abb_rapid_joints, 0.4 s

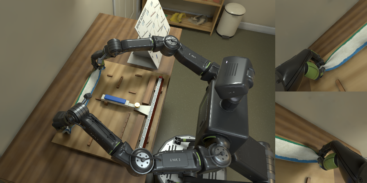R joints 108 16 -100 50 -101 72 -129, 698 -158 36, 0 1 -100, 97 -26 0, 0, tips 17 43 122, 23 59 125, 6 57 124, -10 43 56, -22 42 51. L joints 102 27 -85 49 80 -70 18, 699 230 36, -1 1 -100, -100 10 1, 0, tips 16 -38 122, 23 -55 125, 5 -53 124, -10 -40 60, -21 -39 55. Torso joints 198. Base. Camera 289 621 945, 13 -59 -79, -96 -27 4
T_ROB_R: MoveAbsJ [108.0,16.3,-100.1,49.8,-101.5,72.3,-129.1], vmax, fine, tool0;
T_ROB_R: g_MoveTo 0.3;
T_ROB_R: Set_thumb [16.5,42.6,121.6];
T_ROB_R: Set_index [23.5,58.7,124.7];
T_ROB_R: Set_middle [6.2,57.1,124.1];
T_ROB_R: Set_ring [-10.0,43.0,55.9];
T_ROB_R: Set_little [-21.8,41.9,51.1];
T_ROB_L: MoveAbsJ [101.9,26.8,-84.6,48.9,79.8,-69.9,17.7], vmax, fine, tool0;
T_ROB_L: g_MoveTo 0.5;
T_ROB_L: Set_thumb [15.8,-38.3,122.0];
T_ROB_L: Set_index [23.0,-54.7,124.5];
T_ROB_L: Set_middle [5.3,-52.9,123.8];
T_ROB_L: Set_ring [-9.9,-39.9,60.3];
T_ROB_L: Set_little [-21.0,-39.3,54.7];
Set_torso [197.7];
Set_base [0.0,0.0,0.0];

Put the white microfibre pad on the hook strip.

T_ROB_R: MoveAbsJ [110.3,15.2,-99.0,47.3,-100.1,74.8,-131.4], vmax, fine, tool0;
T_ROB_R: g_MoveTo 0.6;
T_ROB_R: Set_thumb [16.6,53.7,117.5];
T_ROB_R: Set_index [22.3,50.4,121.8];
T_ROB_R: Set_middle [5.8,51.0,121.6];
T_ROB_R: Set_ring [-9.9,42.6,55.9];
T_ROB_R: Set_little [-21.1,41.1,51.8];
T_ROB_L: MoveAbsJ [104.3,25.4,-83.4,46.1,80.3,-72.7,15.9], vmax, fine, tool0;
T_ROB_L: g_MoveTo 0.3;
T_ROB_L: Set_thumb [17.1,-51.3,117.3];
T_ROB_L: Set_index [21.8,-44.9,121.6];
T_ROB_L: Set_middle [5.5,-44.4,120.9];
T_ROB_L: Set_ring [-9.9,-40.5,57.7];
T_ROB_L: Set_little [-21.2,-40.3,52.0];
Set_base [0.1,0.0,0.0];
